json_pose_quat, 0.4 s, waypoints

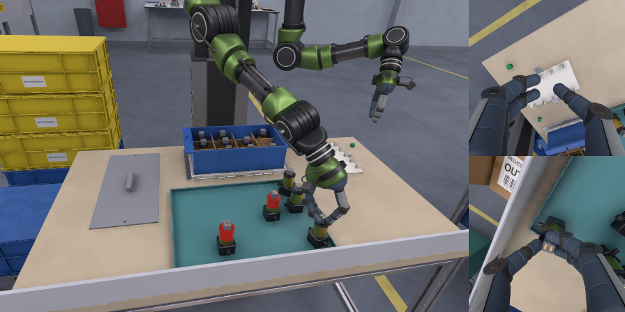R 681 129 92, 13 12 -98, -76 -62 -17, 9, tips 0 -14 146, 12 7 146, -12 16 145. L 341 460 190, 0 0 -100, 85 -53 0, 17, tips 0 18 146, 12 -17 147, -12 -16 146. Base. Camera 1145 -202 561, -83 19 -52, 19 98 5
{"right": {"position": [0.681, 0.129, 0.092], "rotation": [0.081, -0.900, 0.427, -0.033], "gripper": 0.009, "thumb": [0.000, -0.014, 0.146], "index": [0.012, 0.007, 0.146], "middle": [-0.012, 0.016, 0.145]}, "left": {"position": [0.341, 0.460, 0.190], "rotation": [0.002, -0.873, -0.487, 0.000], "gripper": 0.017, "thumb": [0.000, 0.018, 0.146], "index": [0.012, -0.017, 0.147], "middle": [-0.012, -0.016, 0.146]}, "base": [0.000, 0.000, 0.000]}

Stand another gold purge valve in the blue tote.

{"right": {"position": [0.679, 0.129, 0.129], "rotation": [0.081, -0.901, 0.426, -0.033], "gripper": 0.000, "thumb": [0.000, 0.003, 0.138], "index": [0.012, -0.003, 0.141], "middle": [-0.012, 0.004, 0.141]}, "left": {"position": [0.341, 0.460, 0.189], "gripper": 0.016, "thumb": [0.000, 0.017, 0.145]}}
